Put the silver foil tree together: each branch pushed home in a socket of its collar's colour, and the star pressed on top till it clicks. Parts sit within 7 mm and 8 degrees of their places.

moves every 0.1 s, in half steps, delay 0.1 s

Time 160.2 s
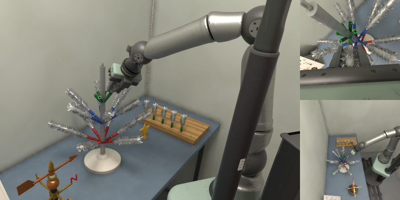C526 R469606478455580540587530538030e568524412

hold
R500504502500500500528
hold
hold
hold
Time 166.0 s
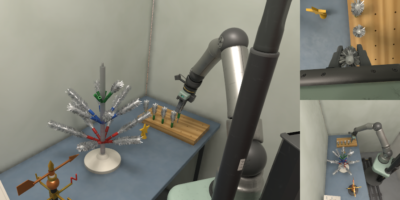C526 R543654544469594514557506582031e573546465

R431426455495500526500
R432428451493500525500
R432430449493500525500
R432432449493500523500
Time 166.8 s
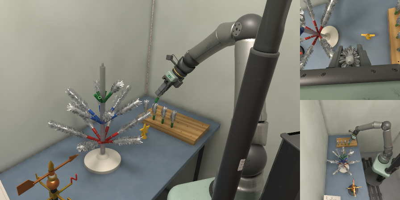C526 R514624522441580507553532578031e575532444

R433432443488504517500
R432434445488504517500
R432436447488504515500
R432434445486504512500
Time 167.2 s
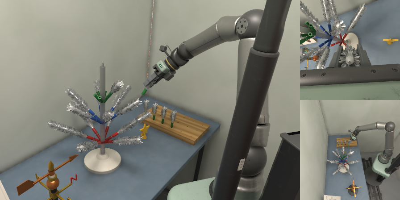C526 R499610510432573503551545573031e574528434

R432438449489504509500
R435444455493502507500
R441452460
R446462467
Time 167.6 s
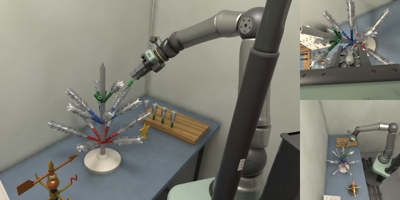C526 R485597500428570500550552569031e572526427

R455484476
R466506483
R477520491
R483522494
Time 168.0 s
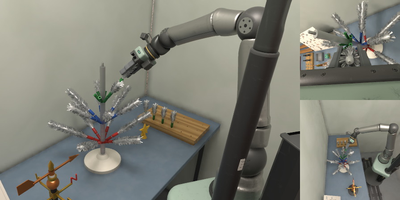C526 R477597496428569500550552570031e570526427

hold
R498504500
hold
hold
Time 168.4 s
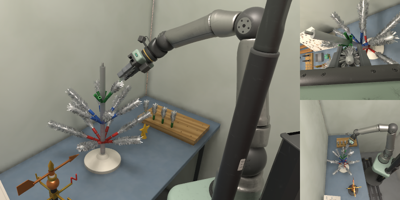C526 R475599495428569500550552569031e570527428

R498502500
R496506498
R494510497
R490514497
R486518496
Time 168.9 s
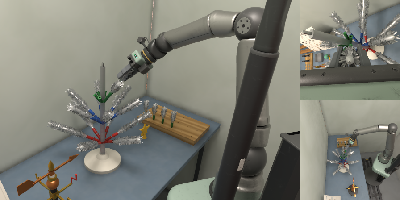C526 R474601495428569500550552569031e569527429

R486520496
R487520494
R489518494
R492510497
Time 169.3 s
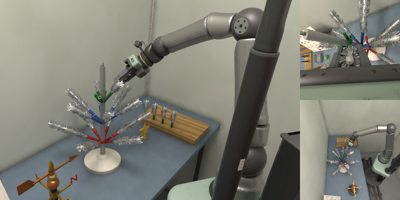C526 R471605494428569500550552570031e568528431

hold
hold
R498504500500500500527
hold
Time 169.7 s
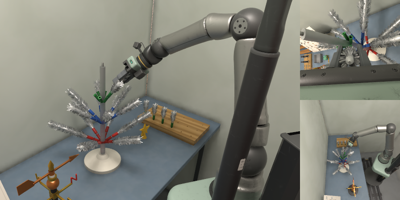C526 R471605494428569500550552570049e568528432

hold
hold
hold
hold
R516484500
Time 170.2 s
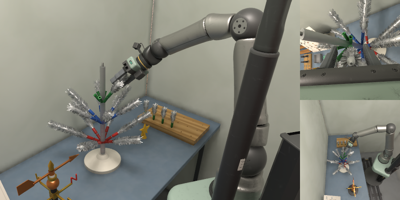C526 R471605494428569500550552570058e568528432

R534470500
R556468501
R570482503
R579510512502500500500
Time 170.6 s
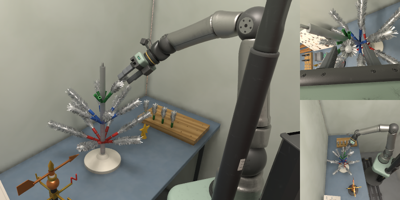C526 R482600494428569500550552569058e572526424

R582540523508498501500
R576554534514494502500
R572558539520492505500
R566558549524492505500
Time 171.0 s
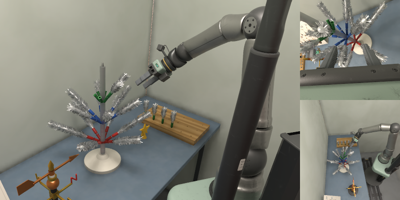C526 R499610501426567505546545576058e575526426

R562558554526492505500
R559558558526494505500
R557558560526494503500
R557558562524494503500
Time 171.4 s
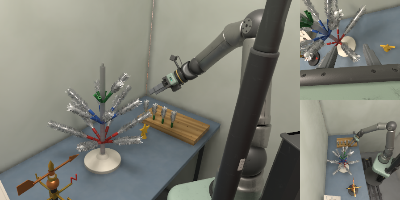C526 R514625515423562514539529587058e578529438

R554560563524494505500
R554560563522496505500
R552560563522498503500
R552562563522498503500
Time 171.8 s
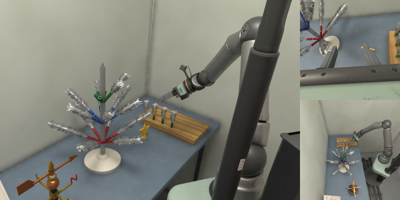C526 R525636527421557521536517592058e585537454

R552564563520498503500
R550564563518498502500
R549566561518500502500
R549568561514502502500
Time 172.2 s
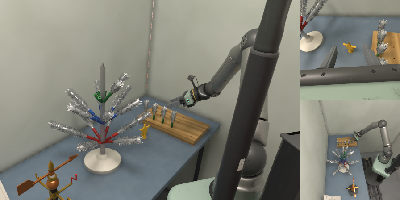C526 R536651541419552527534505594058e594550469

R547572558510500501500
R543574554508500501500
R538572549
R519564541
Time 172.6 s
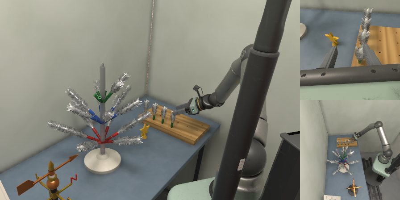C526 R547669554419550530534500594058e600566481

R498558532
R479544523
R465532518
R462522513
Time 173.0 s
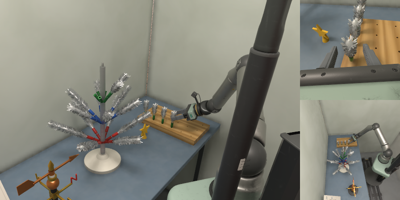C526 R541678559419550530534500594058e599576487

R470516510
R485508506
R494502501
hold
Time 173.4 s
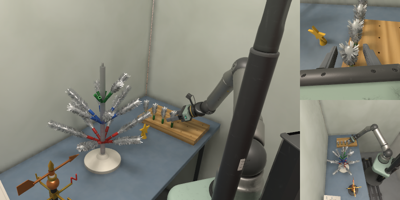C526 R538680560419550530535500594058e597578489

hold
R500500500500500500470
hold
hold
